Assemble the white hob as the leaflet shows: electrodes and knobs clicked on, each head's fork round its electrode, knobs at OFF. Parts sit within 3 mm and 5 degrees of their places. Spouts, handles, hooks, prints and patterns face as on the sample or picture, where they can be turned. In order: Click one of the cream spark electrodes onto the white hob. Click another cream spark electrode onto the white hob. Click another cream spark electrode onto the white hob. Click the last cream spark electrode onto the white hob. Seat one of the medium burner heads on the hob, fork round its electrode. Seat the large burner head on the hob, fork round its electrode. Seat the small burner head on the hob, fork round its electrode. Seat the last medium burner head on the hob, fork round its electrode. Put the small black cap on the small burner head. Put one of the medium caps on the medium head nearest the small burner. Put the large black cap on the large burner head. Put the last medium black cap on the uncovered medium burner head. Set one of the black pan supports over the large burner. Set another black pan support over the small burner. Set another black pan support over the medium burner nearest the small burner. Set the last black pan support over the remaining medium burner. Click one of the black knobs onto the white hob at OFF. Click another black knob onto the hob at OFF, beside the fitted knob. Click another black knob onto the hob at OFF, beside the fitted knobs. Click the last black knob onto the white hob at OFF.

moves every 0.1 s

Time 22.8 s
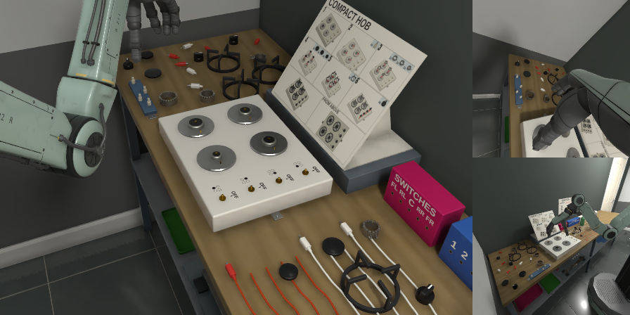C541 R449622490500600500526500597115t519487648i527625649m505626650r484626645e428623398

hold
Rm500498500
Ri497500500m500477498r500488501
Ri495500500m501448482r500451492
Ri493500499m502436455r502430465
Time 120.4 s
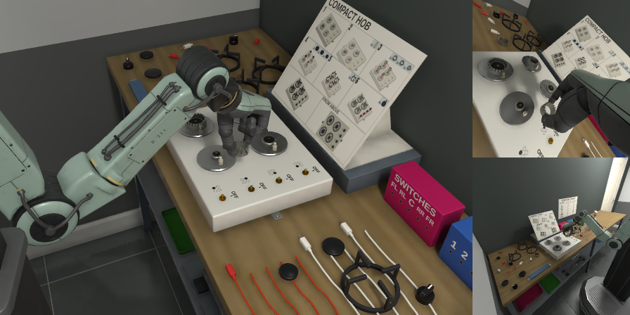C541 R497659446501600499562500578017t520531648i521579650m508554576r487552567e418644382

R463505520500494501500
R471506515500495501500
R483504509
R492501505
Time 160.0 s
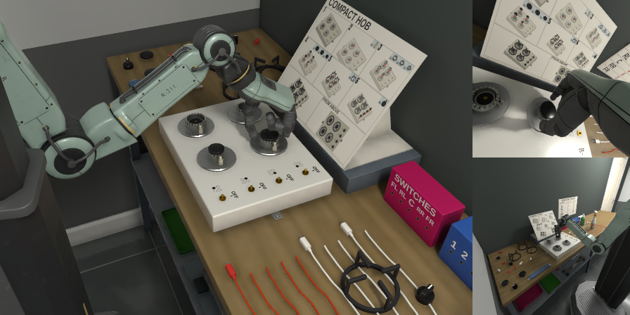C541 R516666465501600501600499507036t519518648i519594650m508553589r487548580e416642421

R499497500t500493500i500507500
R497493502t500492500i500509500
R494486507i500506500
R487483516500499500500
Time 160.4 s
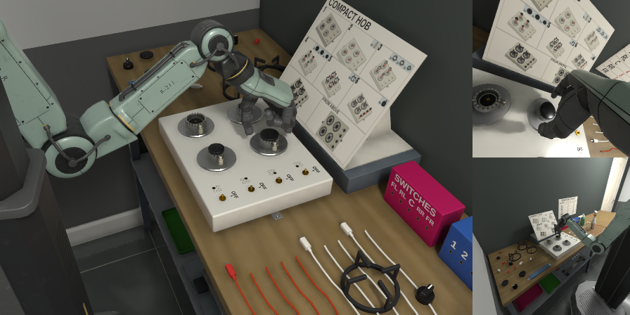C541 R515663467501600501600499507048t519511648i519602650m508553589r487548580e417642422

R478484526500498500500
R471488534500498500500t500499500
R467494539500498500500
R465499540500497500500
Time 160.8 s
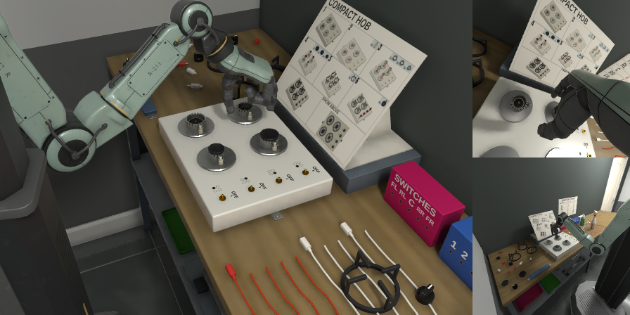C541 R505658479501600501600499510049t519510648i519603650m508553589r487548580e414642426

R465501541500497501500
R465503541500498501500
R465505541500498501500
R465507541500497500500
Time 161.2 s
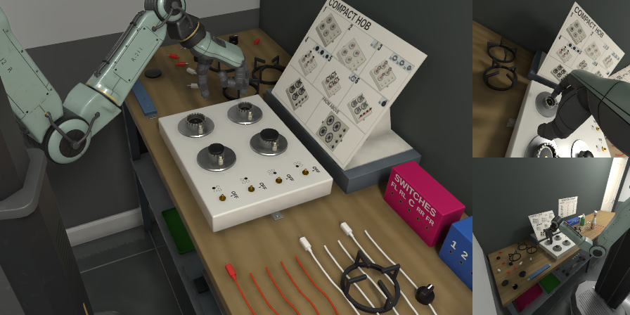C541 R488659500501600501599499514049t519509648i519603650m508553589r487548580e410642431

R466509540500497500500
R466510540
R466511540501498501500
R465511540501497500500
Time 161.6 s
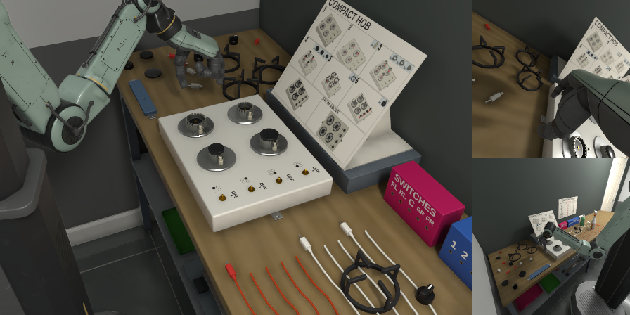C541 R475663516501600500599499516049t519509648i519603650m508553589r487548580e407641438

R465511540500497500500
R466511540500497500500
R466510541
R466511540501498501500
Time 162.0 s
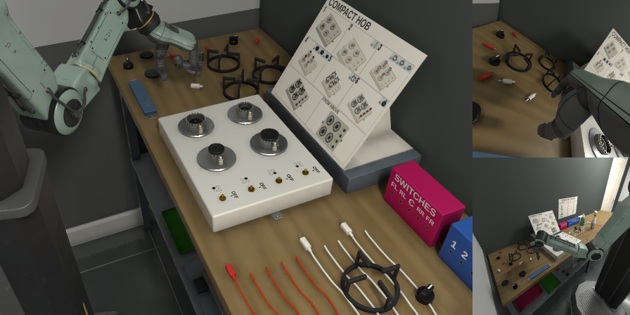C541 R458669536502600500598498520049t519509648i519603650m508553589r487548580e403638447

R466511540501497501500
R466512540500497500500
R466512539500498500500
R469512535501498500500
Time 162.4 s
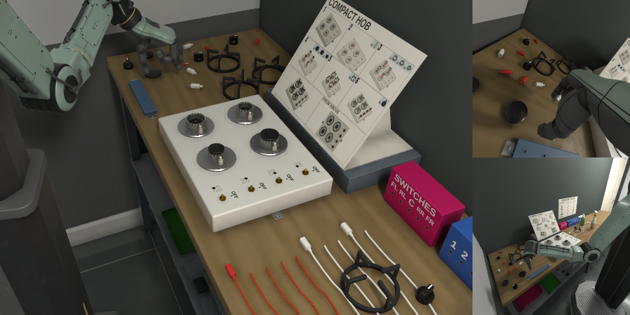C541 R444673552502600499597498524049t519509648i519603650m508553589r487548580e399632459

R475511530501498500500
R483509521
R491504511501499501500
R496502504
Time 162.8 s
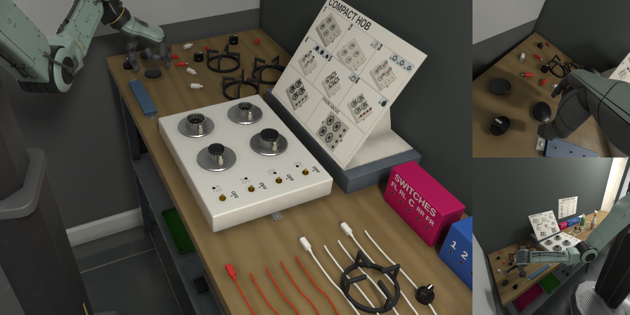C541 R434678564502600500597498526049t519509648i519603650m508553589r487548580e397627467

hold
hold
hold
hold
hold
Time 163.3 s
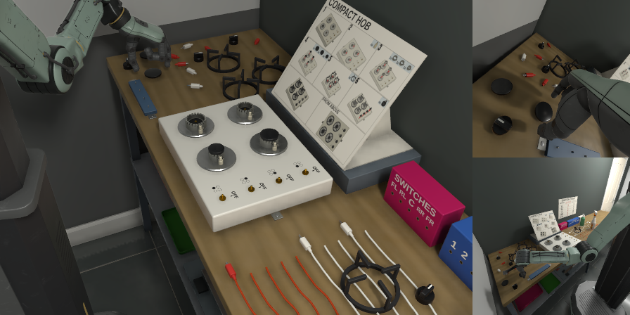C541 R434678564501600501597498526049t519509648i519603650m508553589r487548580e397628467

R501503500t500505500i500497500
R502508501t500508500i500494500
R502512501500500499500t500511500i500491500
R501513501t500511500i500489500
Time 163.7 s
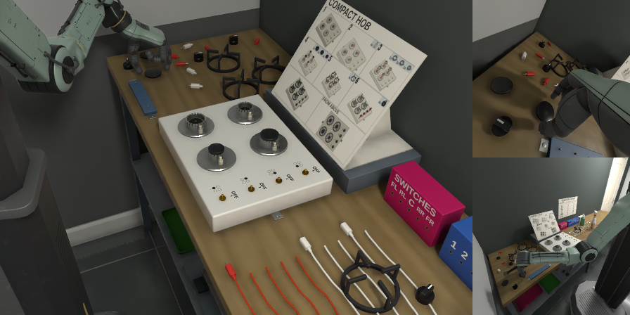C541 R435681565502600500597498526039t519517649i519597650m508553589r487548580e397627467

R500509500t500510500i500489500
Rt500497500i500489500
Rt501501500i501498500
R500502500t500505499i501496499m500500497r500500497
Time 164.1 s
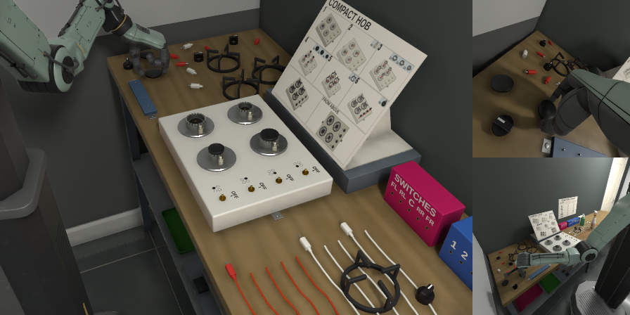C541 R435683565502600501597498526031t519520649i519587650m508553589r487548580e397627467

Rt501511499i501495499m500500496r500500496
Rt501510499
Rt501511499i501492499m500500496r500500496
Rm500500496
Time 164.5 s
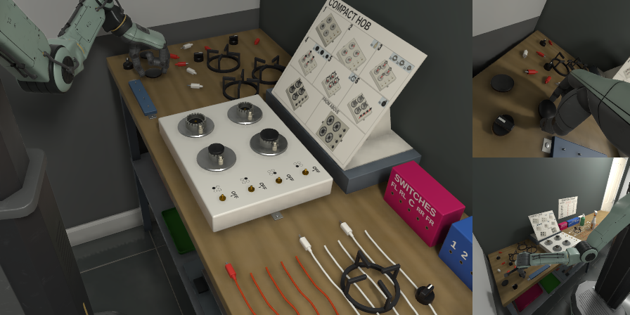C541 R435683565502600501596498526029t519522648i520588650m508553585r487548575e397627467

Ri501491499m500500496r500500497
Rm500500496r500501497
Rm500500496r500501497
hold
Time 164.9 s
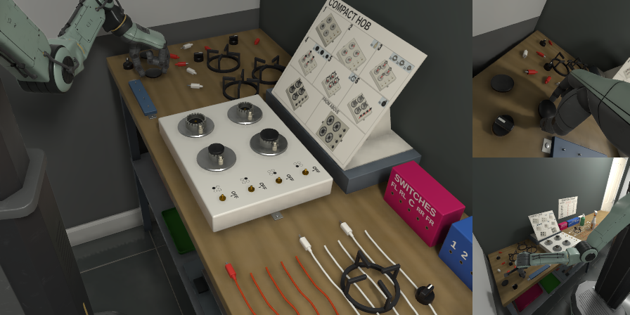C541 R435683565502600501596498526029t519522649i520588650m508553579r487549571e397627467

Rm500501497r500501497
R500501500
R500499500
R500494499r500502499
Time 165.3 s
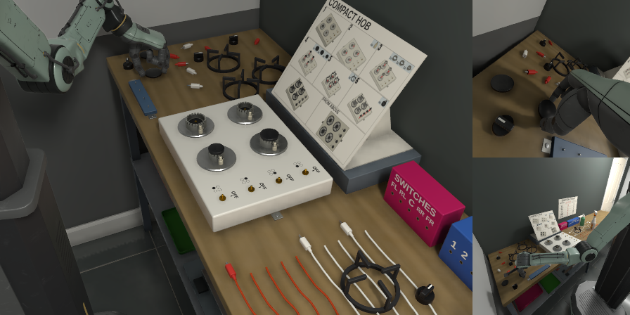C541 R435683565502600500597498526029t519522649i520588650m508554576r487550568e397627467

R501488496
R505482489500501500500
R510478480
R514479470500502500500
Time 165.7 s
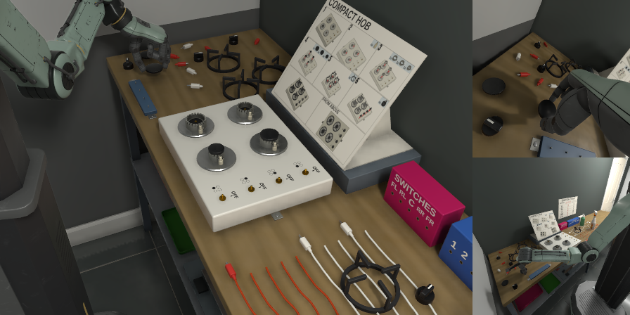C541 R437676560502600501597498525029t519522649i520588650m508554576r487552568e398630463

R518482463500503500500
R521486458499503500500
R522489455499503500500
R522490454499503500500
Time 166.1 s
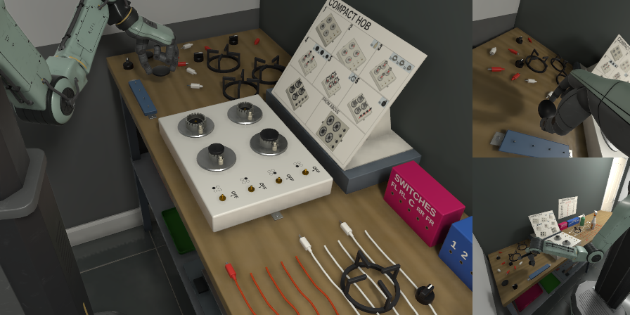C541 R444670545502600501598498522029t519522649i520588650m508554576r487552568e399637450

R522491454499503500500
R522491454499504500500
R522491454499504500500
R522491454500503500500
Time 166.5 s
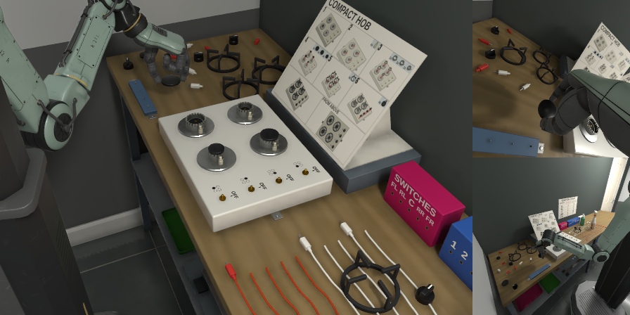C541 R453665524502600501599498517029t519522649i520588650m508554576r487552568e400642436

R522492454499503500500
R522492454499504500500
R522493455499504500500
R522496455499503500500
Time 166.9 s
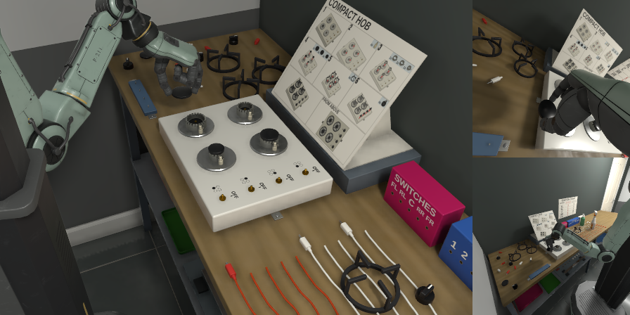C541 R463661503501600501599499512029t519523649i520588650m508554576r487552568e400645425

R521499457499503500500
R518501463500503499500
R514502472500502499500
R508502483
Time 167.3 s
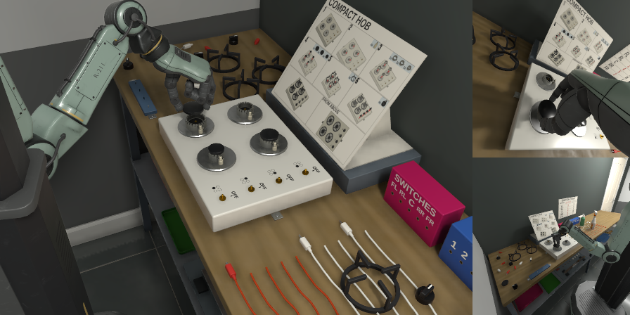C541 R472661484501600501600499508029t519523649i520588650m508554576r487552568e397646416

R504501493
R501500498
hold
hold
R500500500
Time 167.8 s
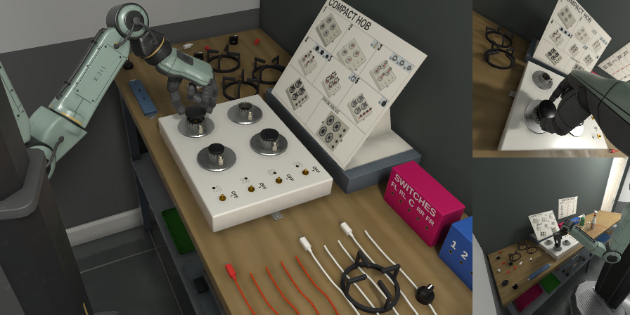C541 R473662482502600501600498508029t519523649i520588650m508554576r487552568e397646415

hold
hold
R500503499
R499507499500501500500
R499509499
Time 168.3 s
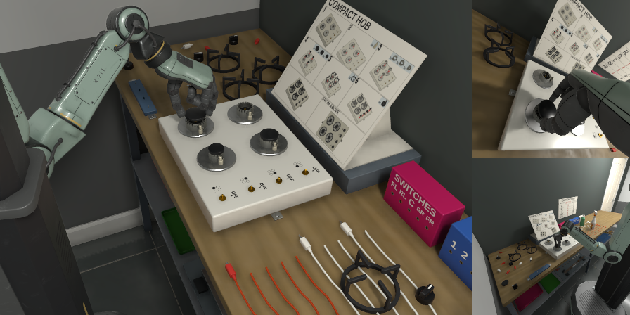C541 R473664482501600501600498507029t519523649i520588650m508554576r487552568e396646414

R500509500
R500507500
hold
R500501500
hold
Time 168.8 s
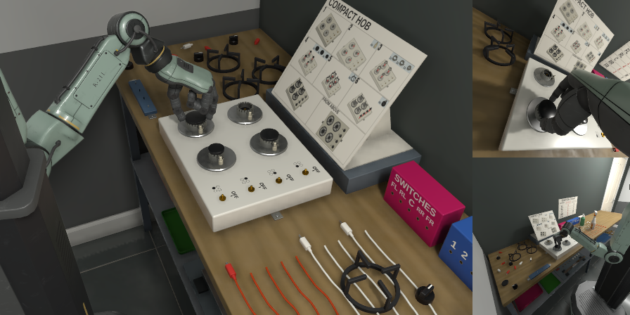C541 R473666482502600501600498507029t519522649i520588650m508554576r487552568e395646413

hold
Rt501507499i500493499
Rt500502500i500498500
Rt500499500i500501500
hold
Rt500499500i500501500
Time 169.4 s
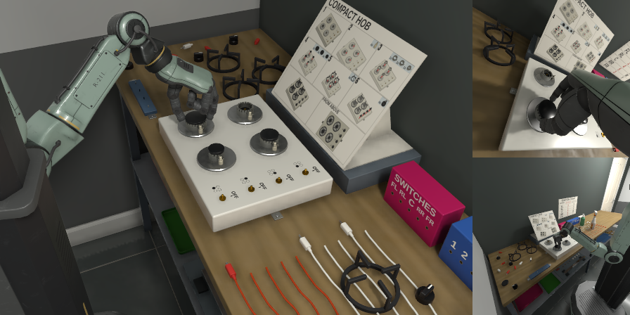C541 R473666482502600501600498507032t519521649i520590650m508554576r487552568e395646413

Rt500499500
Rt500497500i500503500
Rt500493500i500508500m500499504r500498503
Rt500493500i500508500m500499508r500497507
Rt500496500m500498509r500497508
Rm499500507r500499507
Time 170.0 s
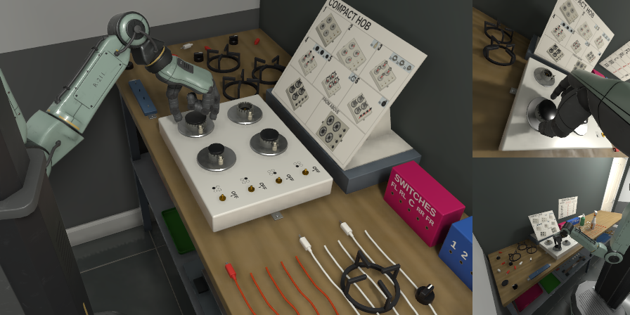C541 R473666482502600501600498507042t519514649i520598651m508552584r487549574e395646413

Rm499500505r500500505
Rr500500503
Rm500500502r500500502
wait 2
R500499500
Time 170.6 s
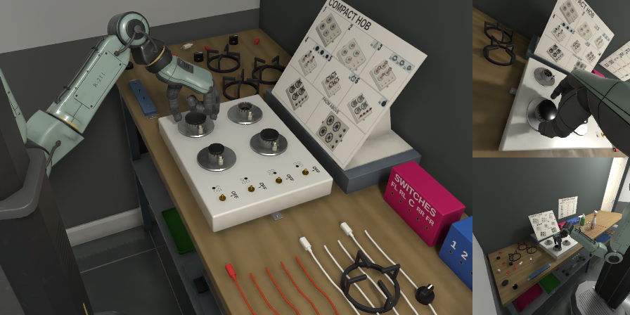C541 R473666482502600501600498507043t519514649i520598650m508552589r487549579e395646413

R499496500
R498490503501499499500
R496486509500497500500
R491486520500494500500
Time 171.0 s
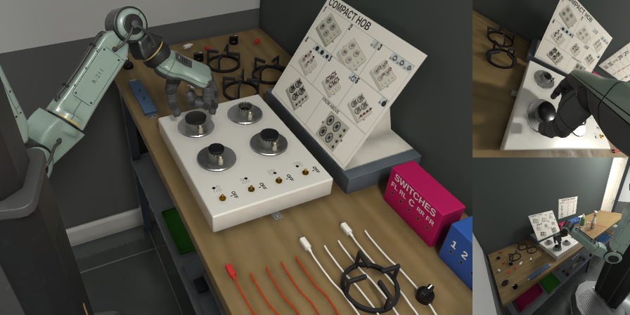C541 R472662484502600501600498509043t519514649i520598650m508552589r487549579e396646415

R487490531500492500500
R483497539500490500500
R480502545500488500500
R479506547500487500500
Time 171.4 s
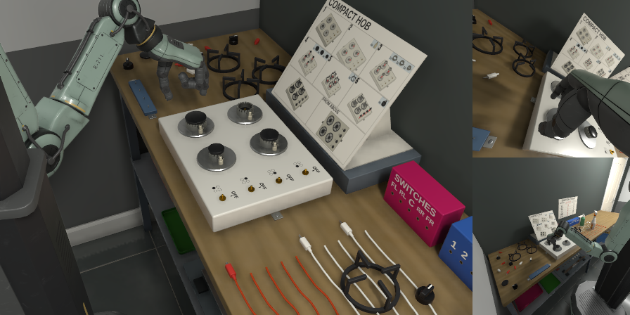C541 R465660500502600501597497524043t519514649i520598650m508552589r487549579e399645422

R479507547500486500500
R479507547501486501500
R479507547501487501500
R479507548501487500500
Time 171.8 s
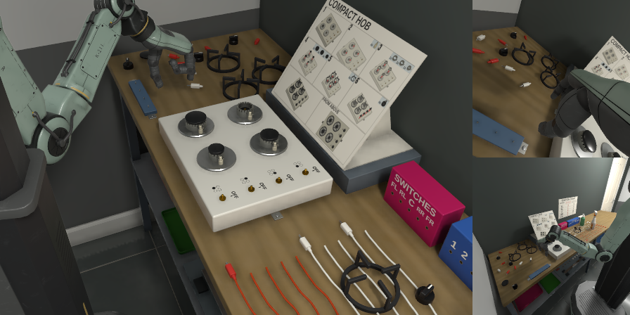C541 R457663519502600501591498541043t519514649i520598650m508552589r487549579e401643432

R479507548501487500500
R479508548501487500500
R480507547501486500500
R480507547501486501500
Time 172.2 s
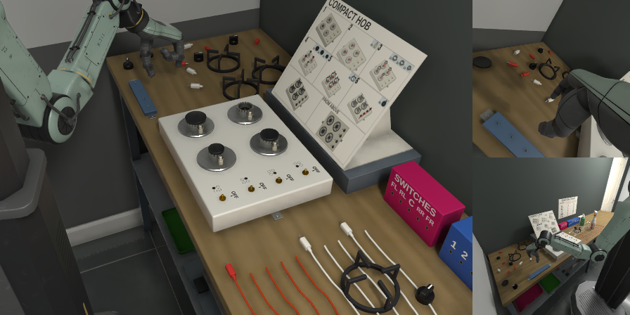C541 R447667543502600501580498561042t519514649i520598650m508552589r487549579e401639443

R479507548501487501500
R479507548501487500500
R479507547501487500500
R480508547501487500500
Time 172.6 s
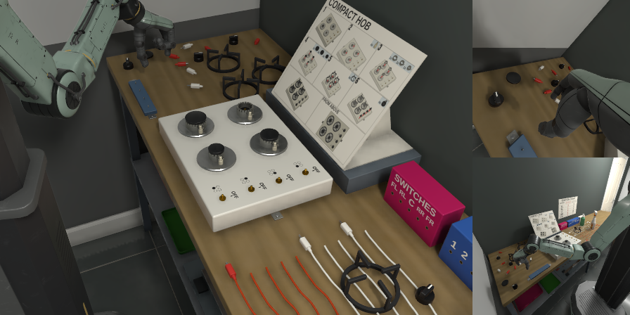C541 R439670562502600500568499574042t519514649i520598650m508552589r487549579e402633457

R480509547502487500500
R480510546502487500500
R481512544501487500500
R484511538501489500500
